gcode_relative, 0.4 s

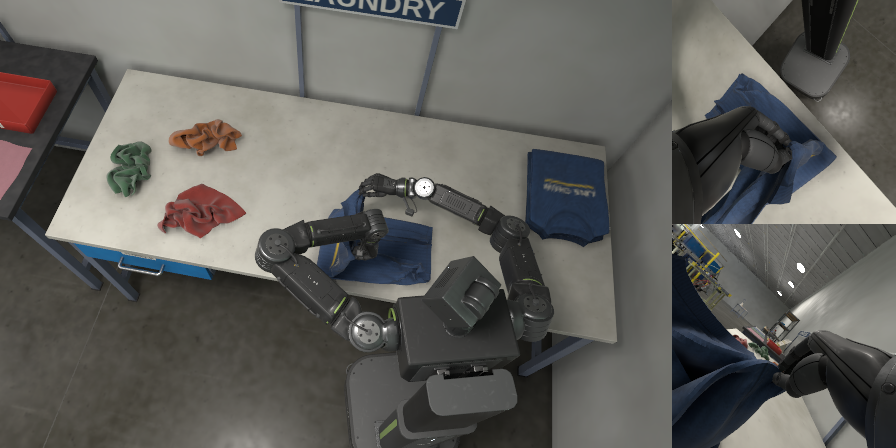R 583 143 1004, 17 64 -75, 19 73 66, 0, tips 14 37 103, 16 50 106, 3 49 106, -10 42 103, -23 43 92. L 372 200 1001, 18 64 -75, 20 72 66, 0, tips 15 -39 102, 18 -50 106, 4 -48 105, -10 -43 102, -24 -45 92. Base. Camera -256 345 2467, 45 -6 -89, -9 -100 2

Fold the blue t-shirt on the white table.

T1 G91 G1 X-2.8 Y-21.5 Z-8.3 A10.9 B-3.1 C-0.8 S0.0
T2 G91 G1 X-5.5 Y-19.7 Z-8.2 A11.3 B-3.1 C-0.2 S0.0
